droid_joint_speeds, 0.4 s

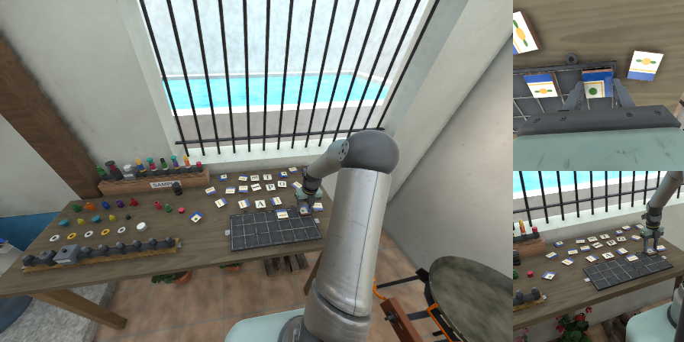R joints 30 36 12 105 -11 40 -11, 517 -172 39, 0 0 -100, 0 -100 0, 49. Torso joints 500. Camera 17 137 703, 77 -11 -63, -14 -99 0

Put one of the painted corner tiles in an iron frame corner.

[0.00, 0.02, -0.01, 0.00, 0.00, -0.02, 0.00, 0.65, 0.000]
